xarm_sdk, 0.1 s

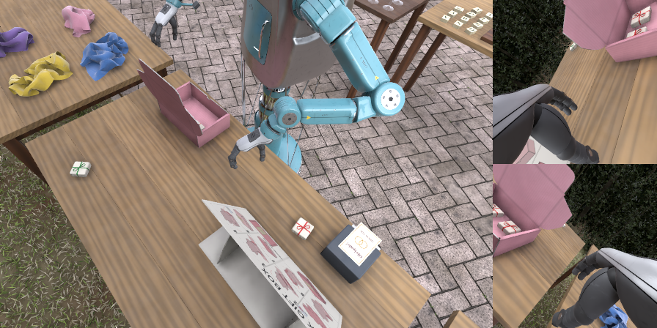R 413 -265 940, 13 6 -99, 89 43 14, 72, tips 15 3 124, 21 90 126, 4 91 125. L 314 399 896, 2 13 -99, -99 16 0, 77, tips 15 -1 125, 21 -92 126, 4 -93 125. Base. Camera 552 868 1669, -25 -49 -83, -92 38 4
right.set_servo_cartesian([412.8, -265.0, 939.6, 171.7, -0.1, 115.6])
right.set_gripper_position(641)
right.move_thumb(14.8, 3.1, 124.4)
right.move_index(21.3, 90.2, 125.5)
right.move_middle(3.9, 90.8, 125.5)
left.set_servo_cartesian([313.6, 399.4, 896.3, 179.7, 7.6, -99.3])
left.set_gripper_position(681)
left.move_thumb(15.5, -0.7, 124.7)
left.move_index(21.2, -92.0, 125.7)
left.move_middle(3.8, -93.0, 125.4)
base.move(0.0, 0.0, 0.0)

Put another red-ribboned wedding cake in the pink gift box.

right.set_servo_cartesian([412.8, -265.0, 939.7, 171.8, 0.0, 115.6])
right.move_thumb(14.9, 3.1, 124.4)
right.move_index(21.2, 90.4, 125.5)
right.move_middle(3.9, 90.3, 125.2)
left.set_servo_cartesian([293.9, 452.4, 894.2, 179.9, 8.1, -90.7])
left.set_gripper_position(679)
left.move_thumb(15.5, -0.6, 124.7)
left.move_index(21.1, -92.3, 125.7)
left.move_middle(3.7, -93.2, 125.4)
